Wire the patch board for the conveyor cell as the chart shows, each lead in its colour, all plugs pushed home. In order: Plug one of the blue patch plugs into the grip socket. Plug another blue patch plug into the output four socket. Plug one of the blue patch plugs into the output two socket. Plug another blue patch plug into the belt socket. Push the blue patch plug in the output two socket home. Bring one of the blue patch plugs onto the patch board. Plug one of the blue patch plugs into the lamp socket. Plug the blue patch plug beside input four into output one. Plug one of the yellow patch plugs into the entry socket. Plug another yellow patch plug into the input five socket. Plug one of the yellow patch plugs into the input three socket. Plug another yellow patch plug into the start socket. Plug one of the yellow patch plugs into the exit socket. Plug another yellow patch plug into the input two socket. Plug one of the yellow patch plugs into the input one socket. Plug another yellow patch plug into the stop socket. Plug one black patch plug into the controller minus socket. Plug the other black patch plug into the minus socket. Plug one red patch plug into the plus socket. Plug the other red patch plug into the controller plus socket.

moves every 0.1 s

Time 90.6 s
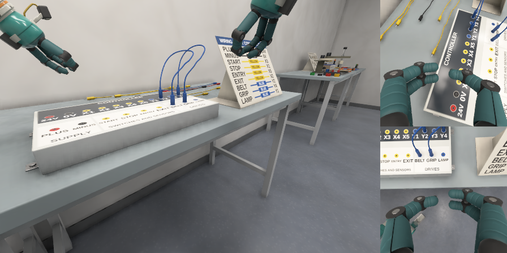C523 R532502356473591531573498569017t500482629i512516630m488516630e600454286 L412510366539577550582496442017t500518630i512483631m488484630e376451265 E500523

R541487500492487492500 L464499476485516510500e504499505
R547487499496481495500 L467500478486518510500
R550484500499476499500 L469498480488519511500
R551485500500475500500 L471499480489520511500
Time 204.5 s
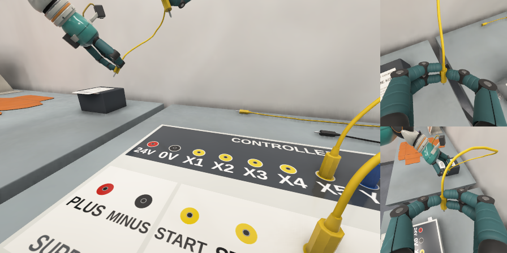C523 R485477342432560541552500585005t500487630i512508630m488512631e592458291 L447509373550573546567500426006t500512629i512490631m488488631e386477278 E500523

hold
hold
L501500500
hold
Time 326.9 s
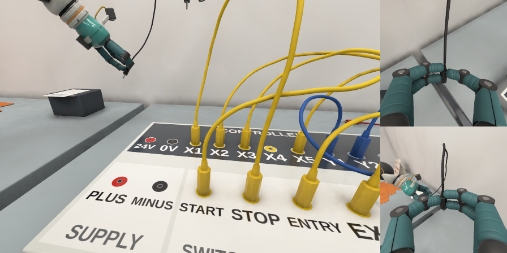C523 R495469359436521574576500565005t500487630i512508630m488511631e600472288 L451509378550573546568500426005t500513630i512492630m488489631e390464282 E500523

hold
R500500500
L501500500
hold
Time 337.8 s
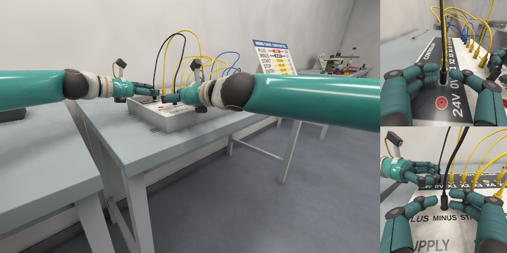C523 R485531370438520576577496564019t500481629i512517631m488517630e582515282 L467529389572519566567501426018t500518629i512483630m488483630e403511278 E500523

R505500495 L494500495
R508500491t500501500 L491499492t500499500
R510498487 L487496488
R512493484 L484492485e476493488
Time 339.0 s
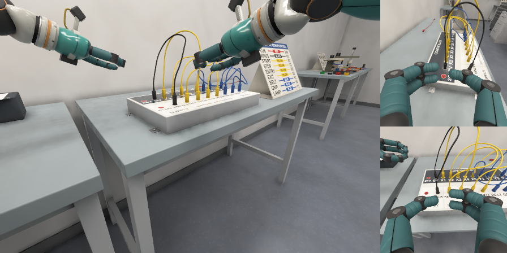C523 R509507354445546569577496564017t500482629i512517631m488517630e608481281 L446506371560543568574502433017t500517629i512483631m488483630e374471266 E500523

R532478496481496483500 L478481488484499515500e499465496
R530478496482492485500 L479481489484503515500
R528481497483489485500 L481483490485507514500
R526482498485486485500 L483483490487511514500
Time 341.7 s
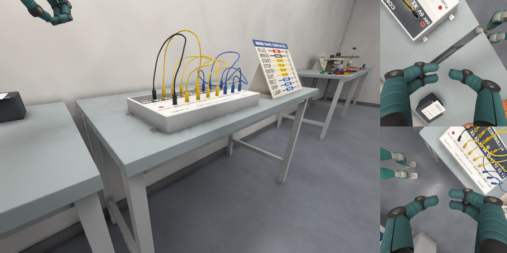C523 R548462344477597503499496600017t500483629i512517631m488517630e595438285 L421484355522597503501502400017t500517629i512483631m488483630e395447282 E500523

Re501493496
Re500487495
Re500485493
Re499483492
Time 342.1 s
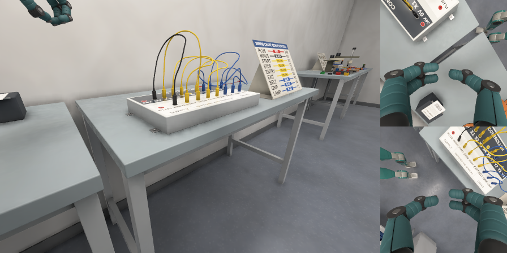C523 R548463344477597503499497600017t500483629i512517631m488517630e595434282 L421484355522597503501502400017t500517629i512483631m488483630e395447282 E500523

Re498484493
Re498486493
R500500500e497485493
Re496485493
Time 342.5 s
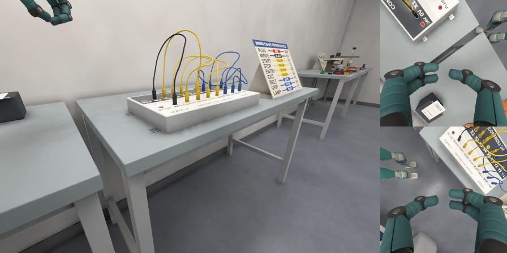C523 R548463344477597503499497600017t500483629i512517631m488517630e594427279 L421484355522597503501502400017t500517629i512483631m488483630e395447282 E500523

Re496486493
Re495487494
hold
hold
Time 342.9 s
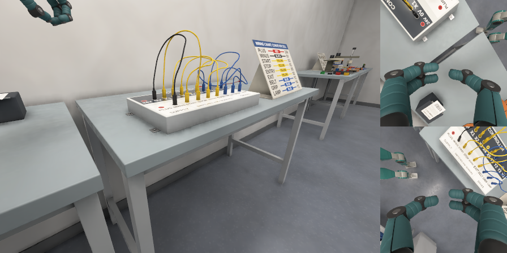C523 R548463344477597503499497600017t500483629i512517631m488517630e592422277 L421484355522597503501502400017t500517629i512483631m488483630e395447282 E500523

hold
hold
B501499500
B501498501
B502497502
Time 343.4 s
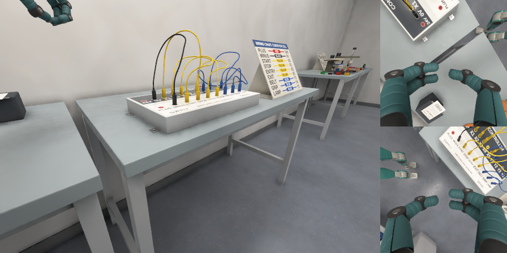C523 R548463344477597503499497600017t500483629i512517631m488517630e592422276 L421484355522597503501502400017t500517629i512483631m488483630e395447282 E500523

L500500500 B504495502
B505493502
B505492503
B506490504
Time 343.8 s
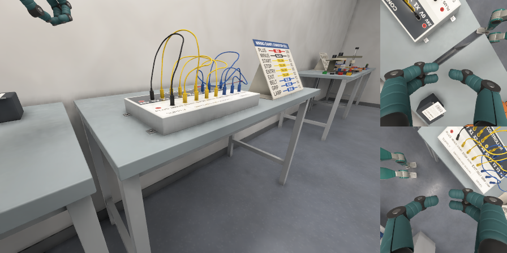C523 R548463344477597503499497600017t500483629i512517631m488517630e592422276 L421484355522597503501502400017t500517629i512483631m488483630e394447282 E500523

B508489505
B509488505
B510486506
B510485506
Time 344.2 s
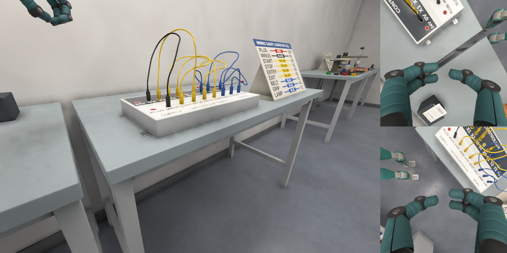C523 R548463344477597503499497600017t500483629i512517631m488517630e592422276 L421484355523597503501502400017t500517629i512483631m488483630e394447282 E500523

B511483507
B513482507
B514481508
B514480509
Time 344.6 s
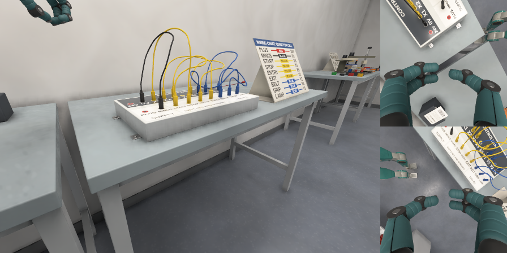C523 R548463344477597503499497600017t500483629i512517631m488517630e591422275 L421484355522597503501502400017t500517629i512483631m488483630e394447281 E500523

B515478509
B516477509
B517475510
B518474511
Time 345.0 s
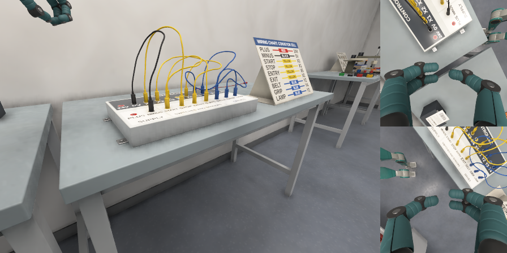C523 R548463344477597503499496600017t500483629i512517631m488517630e591422275 L421484355523597503501502400017t500517629i512483631m488483630e393447281 E500523

B519473511
B519473511
B520472512
B521470513
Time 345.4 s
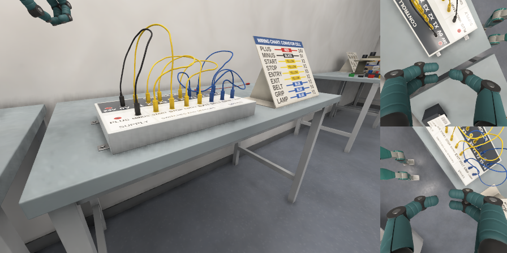C523 R548463344477597503499496600017t500483629i512517631m488517630e591422275 L421484355523597503501503400017t500517629i512483631m488483630e393447281 E500523

B522469513
B522468513
B523467513
B524467514
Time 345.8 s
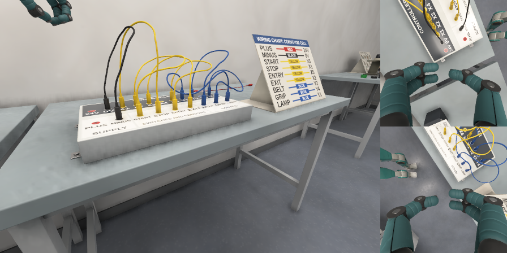C523 R548463344477597503499496600017t500483629i512517631m488517630e591422275 L421484355522597503501503400017t500517629i512483631m488483630e393447281 E500523

B524466514
B524465515
B525464515
B526464515
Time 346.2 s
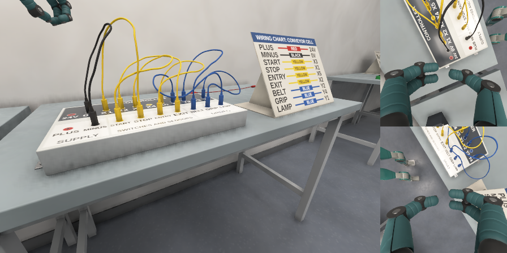C523 R548463344477597503499496600017t500483629i512517631m488517630e590422275 L421484355522597503501503400017t500517629i512483631m488483630e393447281 E500523

B526463515
B526462515
B527462516
B527462516
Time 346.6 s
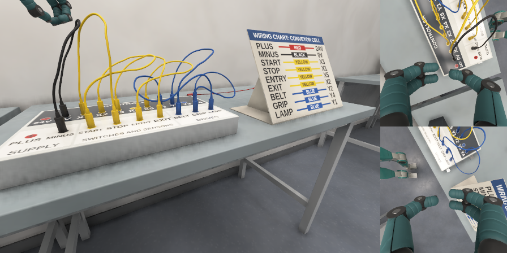C523 R548463344477597503499496600017t500483629i512517631m488517630e590422275 L421484355522597503501503400017t500517629i512483631m488483630e393447281 E500523

B527462516
B528461516
B528460516
B528460517
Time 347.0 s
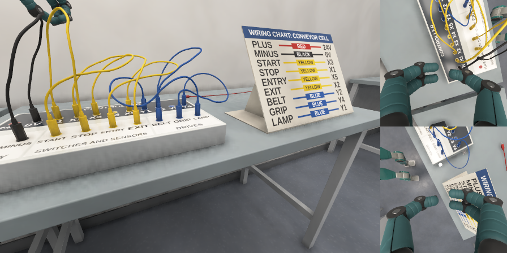C523 R548463344477597503499497600017t500483629i512517631m488517630e590422274 L421484355522597503501502400017t500517629i512483631m488483630e393447281 E500523

B528460517
B528460516
B528461516
B528461517
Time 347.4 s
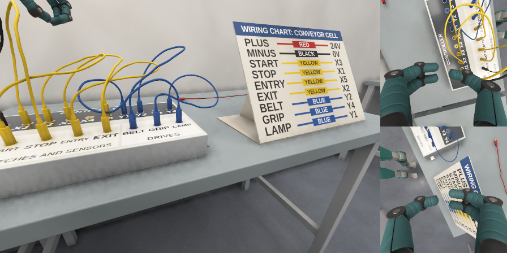C523 R548463344477597503499497600017t500483629i512517631m488517630e590422274 L421484355522597503501502400017t500517629i512483631m488483630e393447281 E500523

B528460517
B528460516
B528460516
B528461516
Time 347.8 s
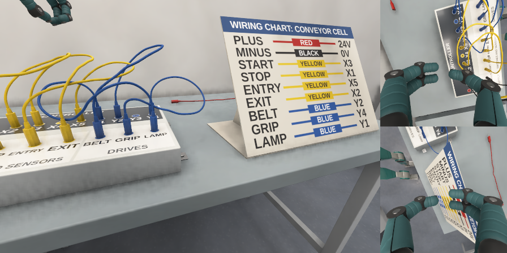C523 R548463344477597503499497600017t500483629i512517631m488517630e590422274 L421484355522597503501502400017t500517629i512483631m488483630e393447281 E500523

B528461517
B528461516
B527462516
B526462516
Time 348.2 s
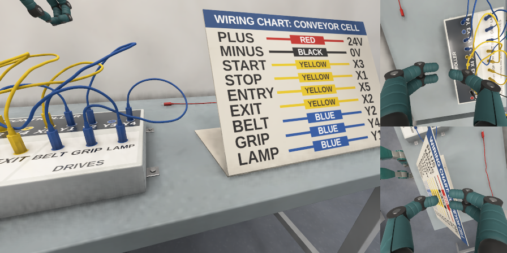C523 R548463344477597503499497600017t500483629i512517631m488517630e590422274 L421484355522597503501502400017t500517629i512483631m488483630e393447281 E500523

B526463516
B526463515
B526464514
B525465514
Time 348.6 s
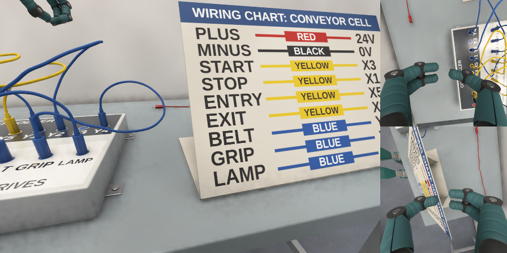C523 R548463344477597503499497600017t500483629i512517631m488517630e590422275 L421484355522597503501502400017t500517629i512483631m488483630e393447281 E500523

B524465515
B524466515
B524467514
B523468513
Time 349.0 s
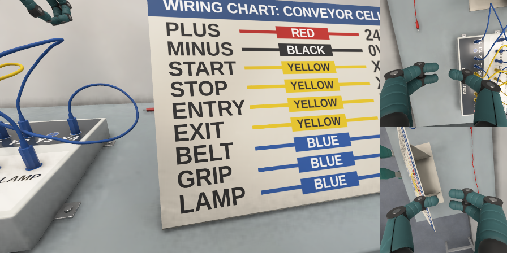C523 R548463344477597503499497600017t500483629i512517631m488517630e591422275 L421484355522597503501502400017t500517629i512483631m488483630e393447281 E500523

B522468513
B521469513
B520470512
B520472511
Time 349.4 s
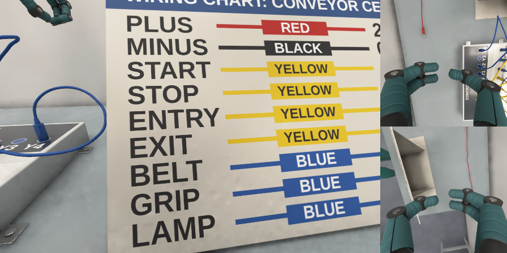C523 R548463344477597503499497600017t500483629i512517631m488517630e591422275 L421484355522597503501502400017t500517629i512483631m488483630e393447281 E500523

B520473511
B519474511
B517475511
B516476510
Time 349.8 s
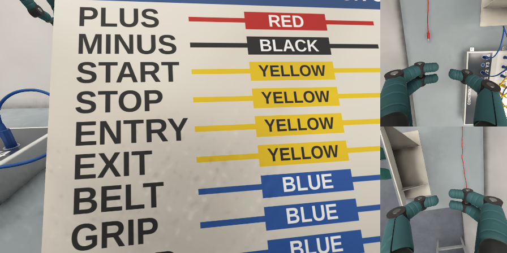C523 R548463344477597503499497600017t500483629i512517631m488517630e591422275 L421484355522597503501502400017t500517629i512483631m488483630e393447281 E500523

B516477509
B515478509
B514480509
B513481508
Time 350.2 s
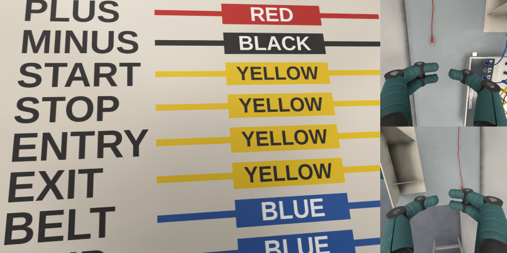C523 R548463344477597503499497600017t500483629i512517631m488517630e591422275 L421484355522597503501502400017t500517629i512483631m488483630e394447281 E500523

B512482507
B512484507
B511485506
B509486505
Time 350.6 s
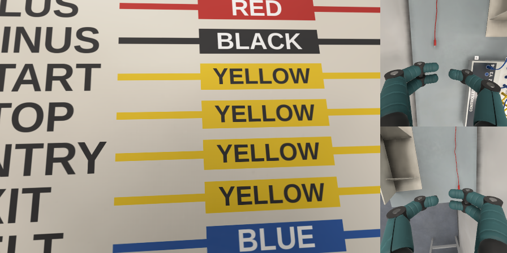C523 R548463344477597503499497600017t500483629i512517631m488517630e591422276 L421484355522597503501502400017t500517629i512483631m488483630e394447281 E500523

B508488505
B507490505
B506491504
B505492503
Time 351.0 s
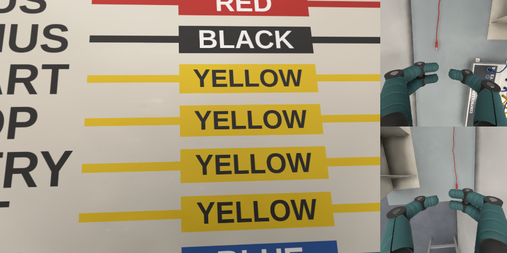C523 R548463344477597503499497600017t500483629i512517631m488517630e592422276 L421484355522597503501502400017t500517629i512483631m488483630e394447282 E500523

B505494502
B504495502
hold
B501499501
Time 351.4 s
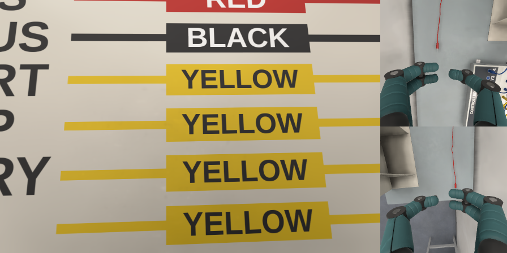C523 R548463344477597503499497600017t500483629i512517631m488517630e592422276 L421484355522597502501502400017t500517629i512483631m488483630e394447282 E500523

hold
hold
hold
R500515505500500498500t500497500i500503500m500503500 L505511502500500503500t500503500i500497500m500497500
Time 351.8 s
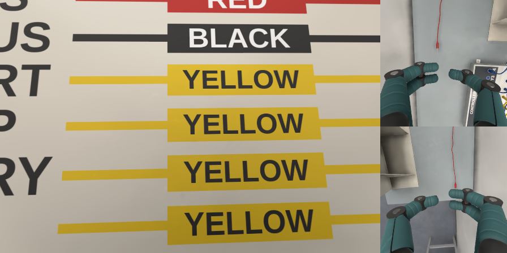C523 R548463344477597503499496600017t500482629i512517631m488517630e592422277 L421484355522598503501503400017t500517629i512483631m488483630e395447282 E500523

R499532509500500495500 L510523504500500505500
R499544513500500493500 L514531506500499507500
R499549516501500492500m500501500e491512513 L516534508501499508500
R499552516501500491500e488513514 L517537508501500508500
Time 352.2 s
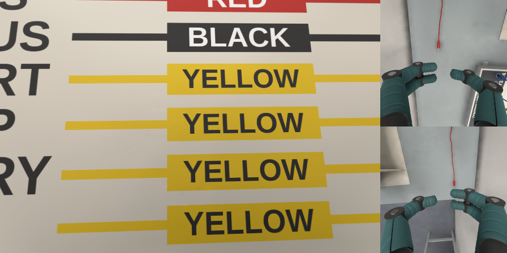C523 R547483350489599504498496600023t500480629i512519631m488520630e590427281 L427498358511599503501503400023t500520629i512481631m488480630e397451285 E500523

R499552515500500491500e485515516 L518538507500500509500
R499552515500500491500 L518538507500499509500
R499552516501500491500 L517538507501499509500
R499553516501500492500 L517539508501500509500
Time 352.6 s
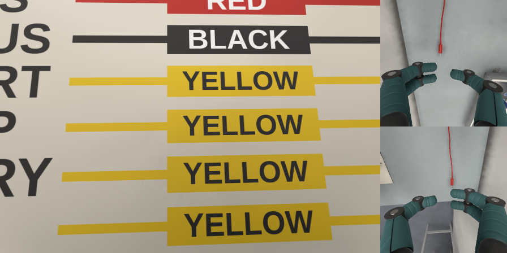C523 R547507357502600504498496600023t500480629i512520631m488520630e582436289 L434516361496600503502503400023t500520629i512481631m488480630e404457290 E500523

R499552515501500492500 L517538508501500508500
R499552515501500491500e476526516 L517538507501500508500e525514512
R499552515501500491500e472529515 L516538506500499508500
R499550514501500492500e474532512 L514535506500499507500
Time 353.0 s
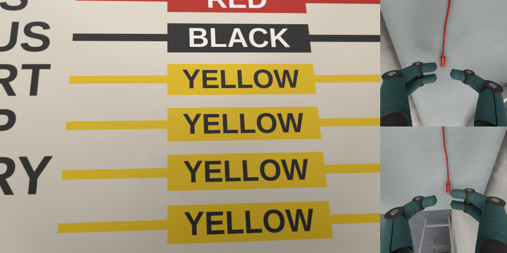C523 R547530364515599504497496600023t500480629i512520631m488520630e571449297 L441532365484599503502504400023t500520629i512481631m488480630e415464295 E500523

R499546512501500494500e477532509 L511532505501500506500
R499536508501500496500 L507526503501500504500
R500526504 L503520501
R500514501501500499500 L501511500
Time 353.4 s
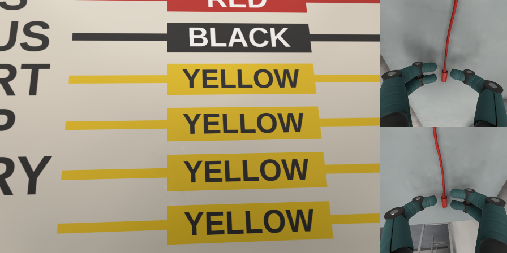C523 R548544367521598505497496600023t500480629i512520631m488520630e564461300 L443543366479598504502505400023t500520629i512481631m488480630e423471297 E500523

hold
hold
hold
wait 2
L500499500
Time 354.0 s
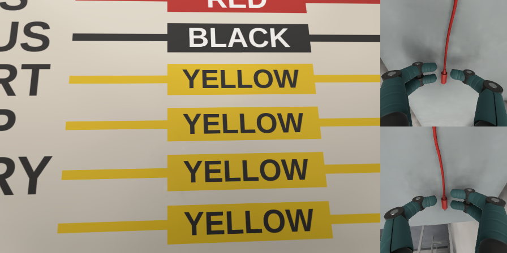C523 R547545367521598505497495600023t500480629i512520631m488520630e563461300 L444543366480598504502505400023t500520629i512481631m488480630e423472297 E500523

hold
hold
hold
R507504501 L491504499500501501500
R513509501500501500500 L483508499
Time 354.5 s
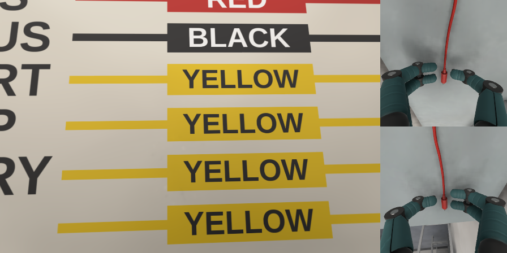C523 R548545367521598505497495600023t500480629i512520631m488520630e564462300 L442543366479598504502505400023t500520629i512481631m488480630e422472297 E500523

R514510500 L484510499500501500500
R511508501500501500500 L489509500
R506506500 L494506500
hold
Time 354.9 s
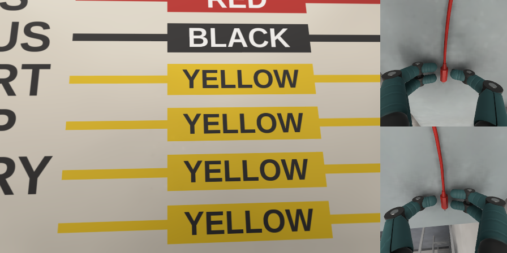C523 R553549367521598505499495600023t500480629i512520630m488520630e566464300 L437547366479598505501505400023t500520629i512481630m488480630e419473296 E500523

hold
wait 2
R499500500t500505500i500495500m500495500 L502500500t500494500i500504500m500505500
R498499500 L504499500
Rt500505500i500495500 Li500504500
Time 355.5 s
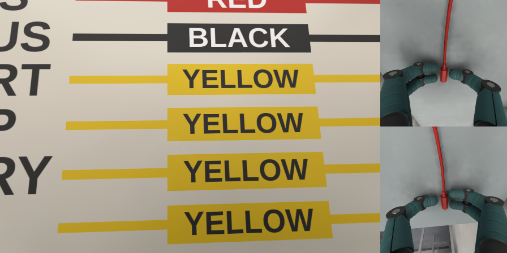C523 R553549367521598505499495600017t500483629i512517630m488517630e566464300 L438547366479598505501505400016t500516629i512483630m488483630e419473296 E500523

Rt500503500i500495500m500495500 Lt500497500i500504500m500505500
Rt500502500i500495500m500495500 L500499500t500498500i500504500m500505500
Rt500503500i500495500m500495500 Lt500497500i500504500
Rt500503500i500495500m500501500 Lt500497500i500504500m500505500
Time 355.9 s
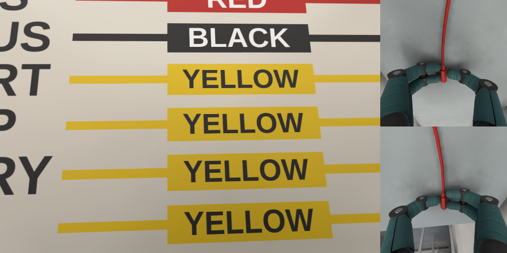C523 R553549367521598505499495600009t500486630i512511631m488512631e566464300 L438547366479598505501505400009t500514630i512488630m488488631e419473297 E500523

Rt500499500i500495500m500501500 Lt500502500i500504501m500499500
Rt500502498i500498499m500497499 Lt500495496i500505497m500505497
Rt500510494i500492495m500490496 Lt500487490i500510493m500511493
Rt500514491i500491493m500488494 Lt500481486i500513490m500515491
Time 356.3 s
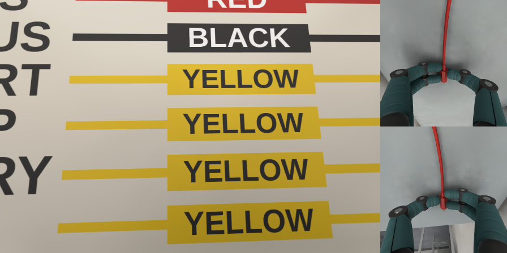C523 R553549367521598505499495600007t500486629i512509631m488511630e566464300 L438547366479598505501505400007t500514629i512489630m488489630e419473296 E500523

R500499500i500490494m500488494 L500499500t500482487i500513491
R499494500t500514491i500490494 L501494500t500481487i500514491m500516491
R497487500i500490494m500487493 L503488500
R493479500t500515490i500489494 L506481500m500517490
